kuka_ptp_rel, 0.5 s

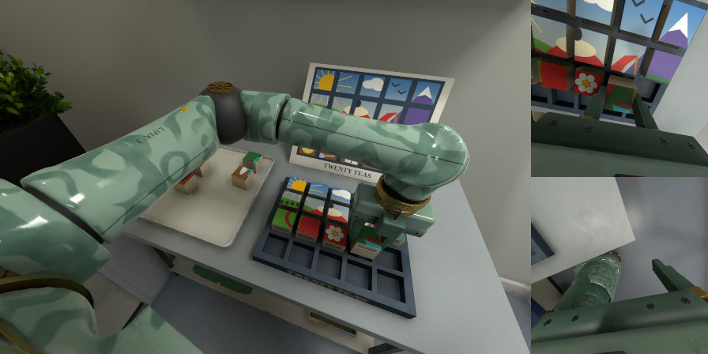R joints 84 77 -69 143 -130 115 -154, 350 -291 79, 0 0 -100, 0 -100 0, 110. L joints 103 7 -91 92 124 -108 129, 473 -35 73, 0 0 -100, 17 -98 0, 45. Torso joints 215. Base. Head 30 45. Camera 192 41 450, 61 35 -71, 50 -87 0

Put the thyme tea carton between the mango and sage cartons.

L: PTP_REL {A1 -2.74, A2 -0.20, A3 -1.09, A4 -0.38, A5 -3.64, A6 1.85, A7 -0.92}
L: GRIP(40.5)
